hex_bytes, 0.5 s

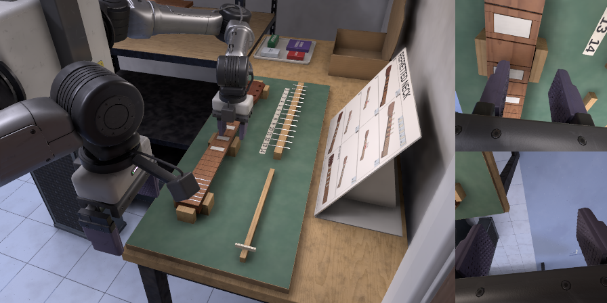R -139 364 325, 0 100 0, -29 0 -96, 94. L 8 549 784, 0 100 0, 95 0 -31, 46. Base. Camera 638, -1 62 78, 100 1 0

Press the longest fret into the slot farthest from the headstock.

800800800800800800000914CFE8438008008003AA800800800
